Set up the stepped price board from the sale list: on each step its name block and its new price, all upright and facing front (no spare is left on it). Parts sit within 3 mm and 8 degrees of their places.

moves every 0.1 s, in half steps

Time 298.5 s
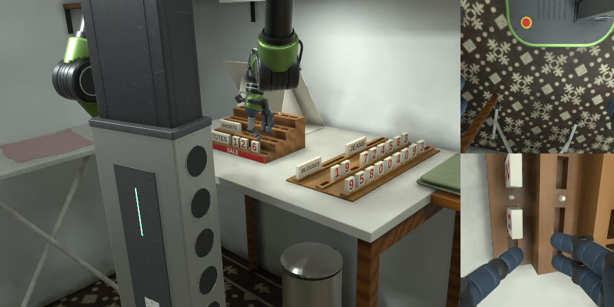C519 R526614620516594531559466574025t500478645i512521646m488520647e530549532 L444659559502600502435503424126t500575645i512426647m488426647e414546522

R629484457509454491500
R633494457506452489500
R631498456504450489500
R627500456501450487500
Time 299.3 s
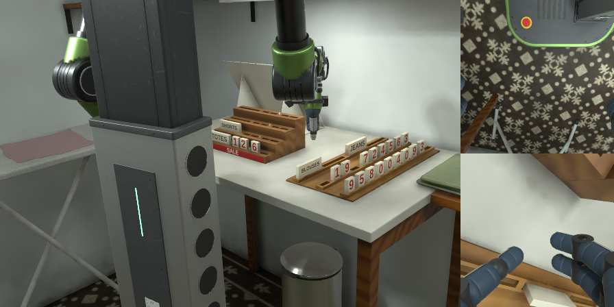C519 R566613608506592539509461592025t500478645i512521646m488520647e540553520 L444659559502600502435503424126t500575645i512426647m488426647e414546522

R621500459486452488500
R619500458483454489500
R618498460482454490500
R619498458481454489500
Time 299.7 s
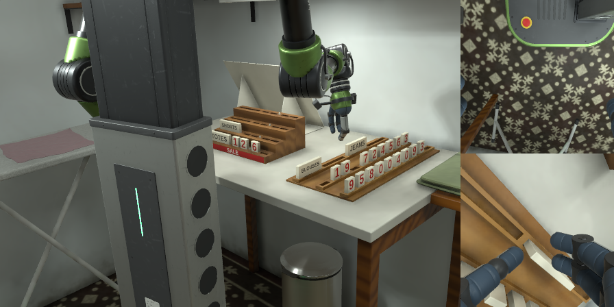C519 R585613601502595532482469593025t500478645i512521646m488520647e545552521 L444659559502600502435503424126t500575645i512426647m488426647e414546522

R621498459480454491500
R623500458480454491500
R626500457480454491500
R630500455482454492500
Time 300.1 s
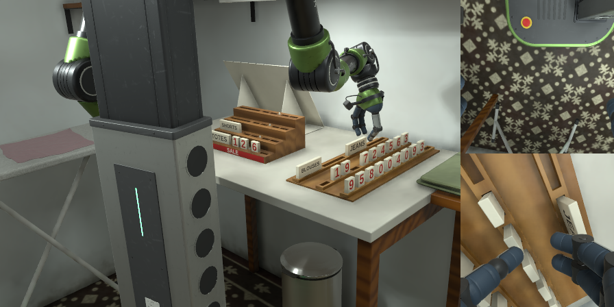C519 R605613595499598522458480588025t500478645i512521646m488520647e552549525 L444659559502600502435503424126t500575645i512426647m488426647e414546522

R632500454483454493500
R628506454481458494500
R616514459479462497500
R588524469478472499500
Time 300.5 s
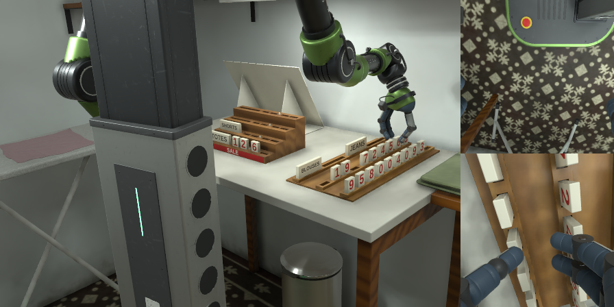C519 R625615588497599511438490578025t500478645i512521646m488520647e561545529 L444659559502600502435503424126t500575645i512426647m488426647e414546522

R556530481482480499500
R526526489
R510514494494494499500
hold
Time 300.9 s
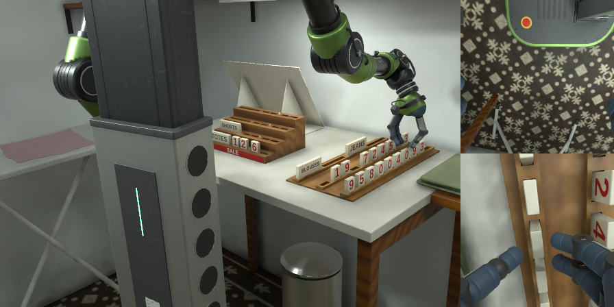C519 R631619586496600504433495574025t500478645i512521646m488520647e566541533 L444659559502600502435502424126t500575645i512426647m488426647e414546522

hold
hold
hold
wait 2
R499500502
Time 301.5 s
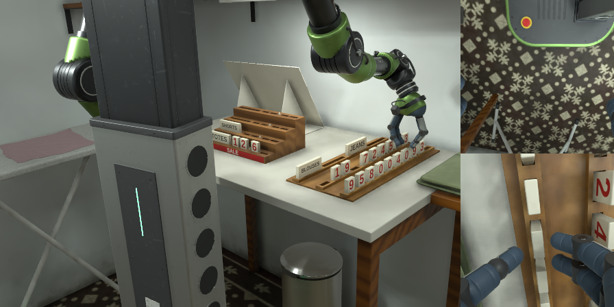C519 R631619586496600503433495574025t500478645i512521646m488520647e567541533 L444659559502600502435502424126t500575645i512426647m488426647e414546522

hold
hold
hold
R496514498500502500500
R495528497t500504500i500496500m500495500
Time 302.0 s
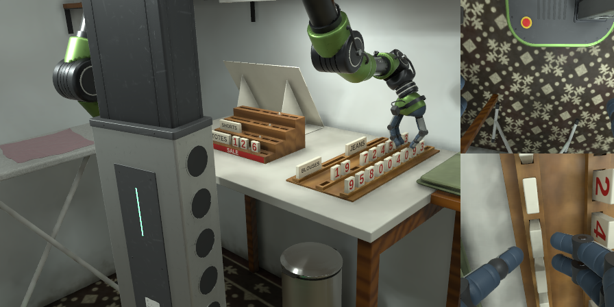C519 R631619587497600503433495574025t500478645i512521646m488520647e567541534 L444659559502600502435503424126t500575645i512426647m488426647e414546522

R495534497t500505500m500494500
R496530498t500505500i500495500m500494500
R498520499t500505500i500495500m500494499
Rt500505500i500495500m500494499
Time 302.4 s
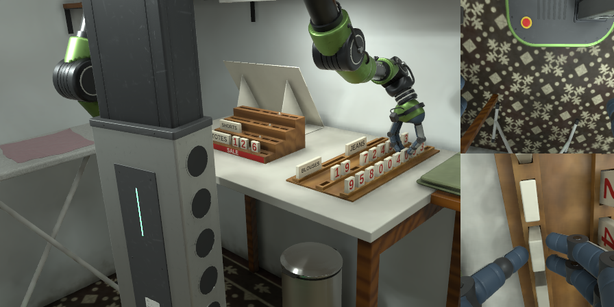C519 R630624586496600503434495575014t500484645i512516646m488514647e568539535 L444659559502600502435502424126t500575645i512426647m488426647e414546522

Rt500505500i500495500m500494500
R499496497t500503500i500495500m500498500
R499476497505500498500t500505498i500496499m500496499
R496452498511500497500t500517492i500488495m500487494
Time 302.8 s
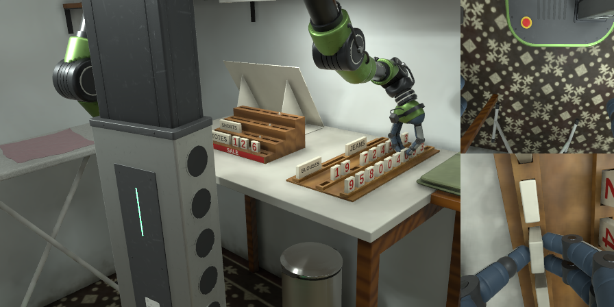C519 R630624586497600504434495575009t500486646i512512647m488512647e568540535 L444659559502600502435502424126t500575645i512426647m488426647e414546522

R488424500519506494500t500527484i500480490m500479489
R471408502523514495500t500529482i500477488m500476487
R439412512524526497500i500477488m500476487
R405430523522536501500t500527484m500475487
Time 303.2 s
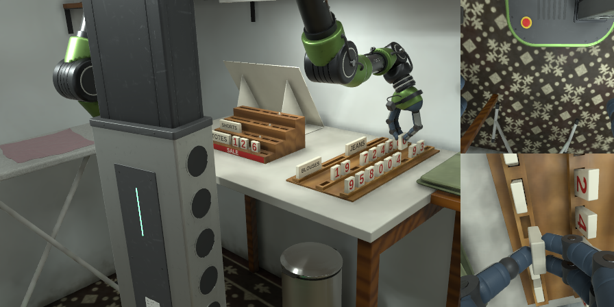C519 R627612587500599515438488578005t500489644i512512646m488511646e561546527 L444659559502600502435502424126t500575645i512426647m488426647e414546522

R382456531520542504500
R372478534519544506500
R373492533521544507500
R375498532523544508500
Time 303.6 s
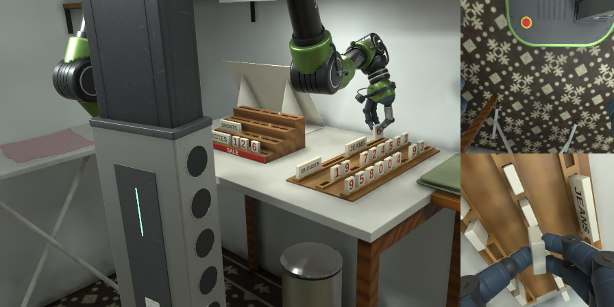C519 R608606593503596526458478588005t500489644i512512646m488511646e552551522 L444659559502600502435502424126t500575645i512426647m488426647e414546522

R379500529523544508500
R382500529524544511500
R384500528524544511500
R384500528523544513500
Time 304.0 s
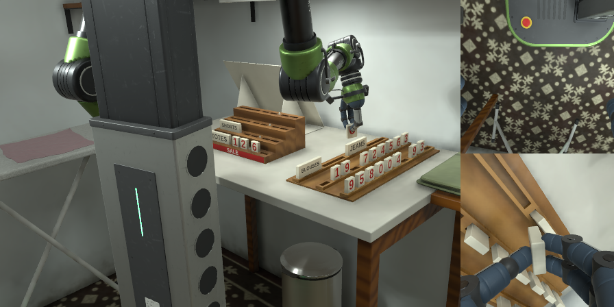C519 R592606597506593536478466592005t500489644i512512646m488511646e544554516 L444659559502600502435502424126t500575645i512426647m488426647e414546522

R384502528521544512500
R383500529518544512500
R383500529516546513500
R382500529512546516500
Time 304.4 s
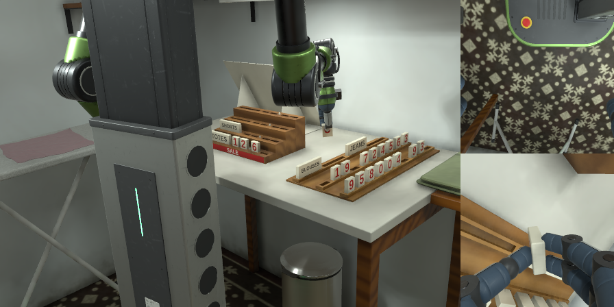C519 R571606603512589545506455589005t500489644i512512646m488511646e539555512 L444659559502600502435502424126t500575645i512426647m488426647e414546522

R381500530509548516500
R380500532506548517500
R378500531503548515500
R375502532499546515500t500526485i500476487
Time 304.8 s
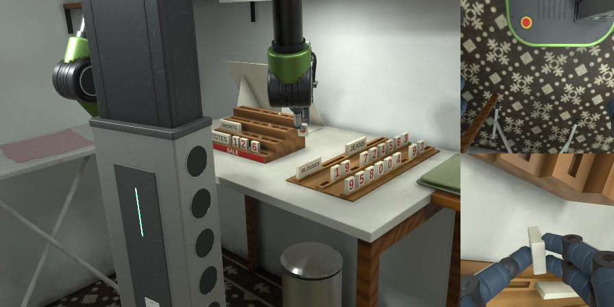C519 R552606608517588544533453582005t500489644i512512646m488511646e536555513 L444659559502600502435503424126t500575645i512426647m488426647e414546522

R373506533497546514500
R373514533494546515500
R386526529490544515500
R404538525482540515500
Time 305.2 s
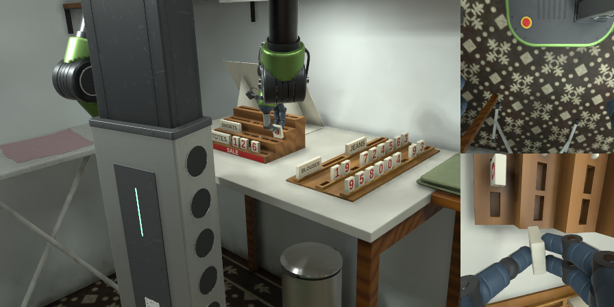C519 R533609613521591537556458572005t500489644i512512646m488511646e532554519 L444659559502600502435503424126t500575645i512426647m488426647e414546522

R432544520474532518500
R458548514469524519500
R480542507471516516500
R494536503477508513500
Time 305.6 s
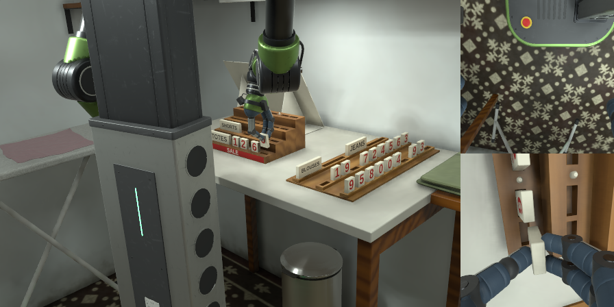C519 R524616616517597519570474567005t500489644i512512646m488511646e531549531 L444659559502600502435503424126t500575645i512426647m488426647e414546522

R498522499
hold
Rt500526486m500474486
hold
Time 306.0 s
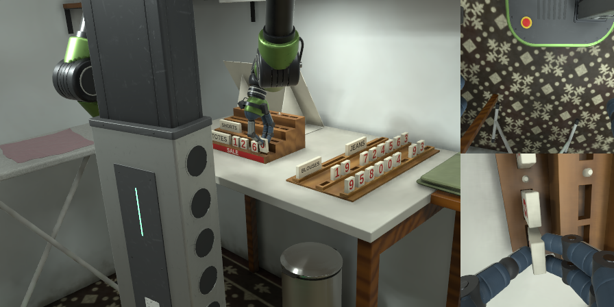C519 R523619616514598513571480567005t500489644i512512646m488511646e531547535 L444659559502600502435502424126t500575645i512426647m488426647e414546522

hold
hold
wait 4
R500500496
R500504496500498500500
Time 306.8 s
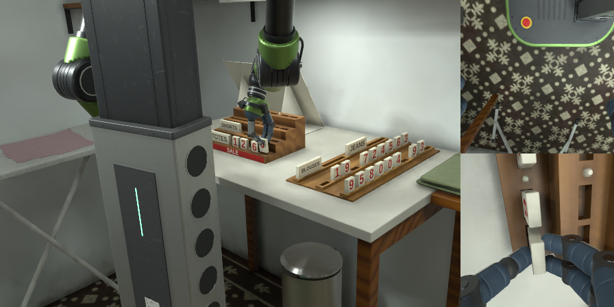C519 R523619616514598514571480567005t500489644i512512646m488511646e531547535 L444659559502600502435503424126t500575645i512426647m488426647e414546522

R500508496501496498500
R499512497
R499514497
R499514497
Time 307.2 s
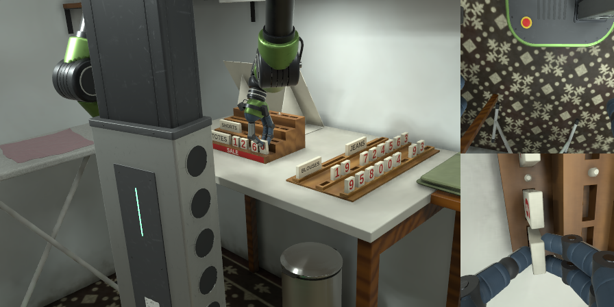C519 R523621615515598514570480569005t500489644i512512646m488511646e531547535 L444659559502600502435503424126t500575645i512426647m488426647e414546522

R501514498
R501512498
hold
hold
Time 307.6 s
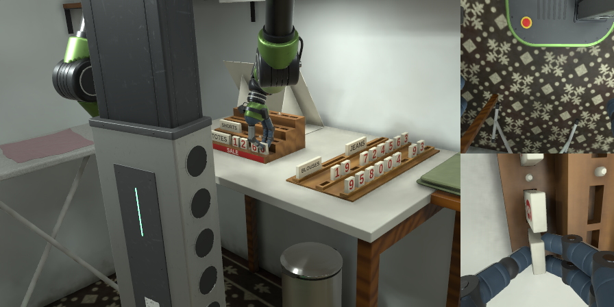C519 R523623615515598514570480569005t500489644i512512646m488511646e531547535 L444659559502600502435503424126t500575645i512426647m488426647e414546522

hold
hold
Rt500517492i500484492m500482491
Rt500504499i500496499m500496499
Rt500499500i500501500m500501500
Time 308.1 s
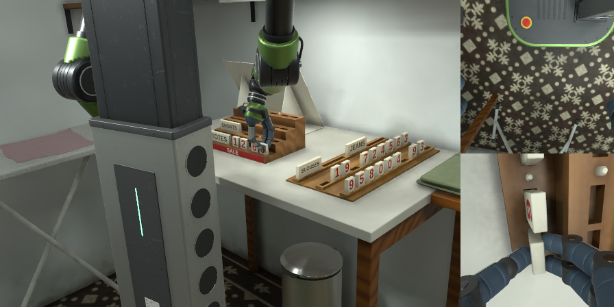C519 R523623615515598514570480569007t500487645i512512647m488512647e531547535 L444659559502600502435503424126t500575645i512426647m488426647e414546522

Rt500498500i500502500m500502500
Rt500498499i500502499m500502499
hold
Ri500501500m500501500
hold
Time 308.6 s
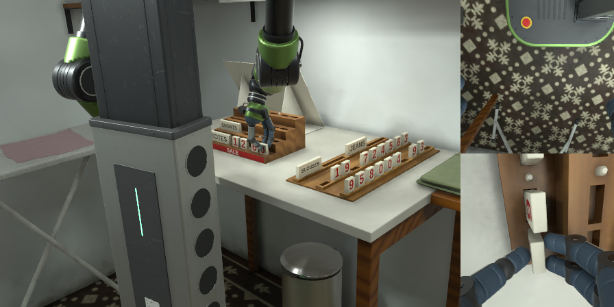C519 R523623615515598514570480569012t500485644i512515646m488514646e531547535 L444659559502600502435503424126t500575645i512426647m488426647e414546522

R499494497t500495500i500506500m500507500
R499482497503500499500t500494501i500506500
R503470495507498499500t500494501
R513464484515492497500
